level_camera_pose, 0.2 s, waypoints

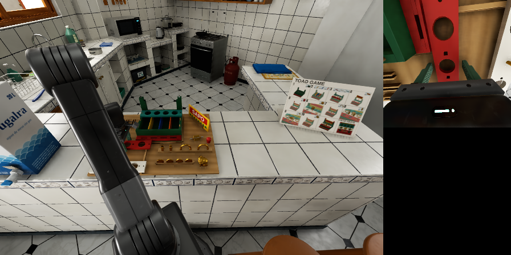R -358 637 566, 0 100 0, 2 0 -100, 74. Base. Head -32 42. Camera 675, 0 67 74, 100 0 0
R410659391500600500502500400074 B500500500 E500500

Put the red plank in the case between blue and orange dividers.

R411659391500600500502500400034
